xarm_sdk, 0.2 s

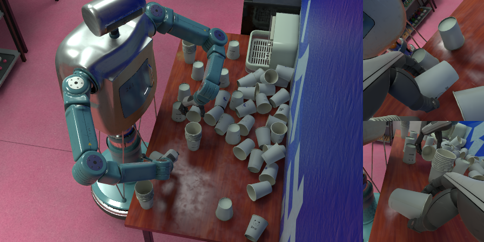R 348 -141 69, -43 7 -90, 19 98 -2, 59, tips 15 10 125, 21 84 126, 4 84 126. L 330 142 81, 15 8 -99, 97 16 16, 59, tips 15 -9 124, 21 -83 125, 4 -83 125. Base. Camera 977 -943 1614, -34 52 -78, 85 52 -3
right.set_servo_cartesian([347.8, -141.3, 68.6, -179.0, -25.8, 168.8])
right.set_gripper_position(522)
right.move_thumb(15.4, 10.2, 124.6)
right.move_index(21.1, 84.3, 125.6)
right.move_middle(3.9, 84.0, 125.7)
left.set_servo_cartesian([329.5, 141.6, 80.9, 170.9, -2.9, 99.8])
left.set_gripper_position(521)
left.move_thumb(15.0, -9.0, 124.4)
left.move_index(21.3, -82.6, 125.2)
left.move_middle(4.1, -83.0, 125.5)
base.move(0.0, 0.0, 0.0)

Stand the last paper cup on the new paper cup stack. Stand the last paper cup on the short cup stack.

right.set_servo_cartesian([351.9, -124.8, 92.9, -183.3, -19.1, 176.4])
right.set_gripper_position(488)
right.move_thumb(15.3, 12.6, 124.6)
right.move_index(21.1, 83.8, 125.6)
right.move_middle(3.9, 82.6, 125.6)
left.set_servo_cartesian([320.6, 169.9, 113.9, 169.7, 2.6, 100.8])
left.set_gripper_position(388)
left.move_thumb(15.1, -12.0, 124.5)
left.move_index(21.2, -81.2, 125.2)
left.move_middle(4.1, -82.2, 125.5)
base.move(-0.1, 0.0, 0.0)
